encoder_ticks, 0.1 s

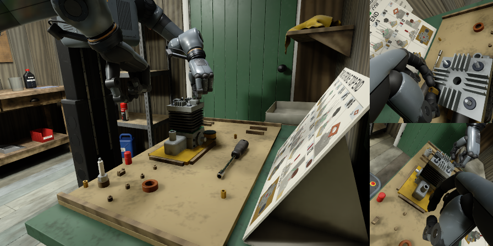R joints 11 62 -12 109 98 -83 -67, 464 -288 216, 0 0 -100, -5 100 0, 0, tips 17 34 107, 25 58 109, 6 44 75, -13 40 67. L joints 31 42 -61 119 27 -61 36, 480 4 177, -2 0 -100, -76 65 1, 1, tips 17 -34 107, 25 -59 109, 6 -45 64, -13 -42 57. Torso joints 800. Base. Camera 848 -650 301, -53 81 -26, 84 54 -5
2171,2748,1910,3284,3158,1100,1287,0,17,34,107,25,58,109,6,44,75,-13,40,67,2401,2528,1358,3399,2357,1349,2458,1,17,-34,107,25,-59,109,6,-45,64,-13,-42,57,800,0,0,2048

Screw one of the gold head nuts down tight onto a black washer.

2171,2748,1910,3284,3158,1100,1286,0,17,34,107,25,58,108,6,44,75,-13,40,67,2334,2405,1361,3374,2104,1137,2761,0,17,-38,108,25,-60,110,6,-44,75,-13,-41,66,800,0,0,2048
